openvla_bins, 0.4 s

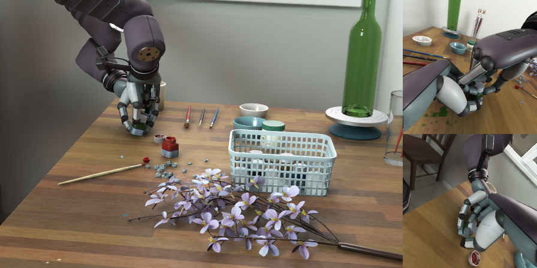R -151 -27 1544, -5 93 37, -9 -38 92, 5, tips 18 27 121, 16 56 123, 7 38 65, -9 37 58, -23 35 52. L -140 -14 1555, 8 83 -54, -99 1 -14, 13, tips 21 -16 139, 15 -50 142, 7 -37 66, -9 -36 58, -23 -36 52. Camera 473, 4 -95 -30

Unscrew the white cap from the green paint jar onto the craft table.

128 127 129 128 128 128 0 128 130 128 128 126 128 128 128 128 128 128 128 128 128 128 128 128 128 128 128 128 0 126 129 128 128 128 128 128 128 128 128 128 128 128 128 128
